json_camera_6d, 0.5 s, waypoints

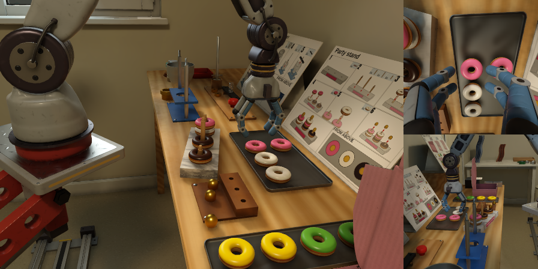R 150 -15 850, -2 91 41, 98 -6 18, 56, tips 18 -36 146, 18 36 146, -18 36 146, -18 -36 146. Base. Camera 402, 2 -91 -41
{"arm": {"position": [0.150, -0.015, 0.850], "rotation": [-0.192, -0.405, 0.894, 0.981, -0.059, 0.184], "gripper": 0.056, "thumb": [0.018, -0.036, 0.146], "index": [0.018, 0.036, 0.146], "middle": [-0.018, 0.036, 0.146], "ring": [-0.018, -0.036, 0.146]}, "base": [0.000, 0.000, 0.000]}

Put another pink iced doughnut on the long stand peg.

{"arm": {"position": [0.151, 0.018, 0.864], "rotation": [-0.206, -0.402, 0.892, 0.978, -0.070, 0.194], "gripper": 0.056, "thumb": [0.018, -0.036, 0.146], "index": [0.018, 0.035, 0.146], "middle": [-0.018, 0.036, 0.146], "ring": [-0.018, -0.035, 0.146]}, "base": [0.000, 0.000, 0.000]}
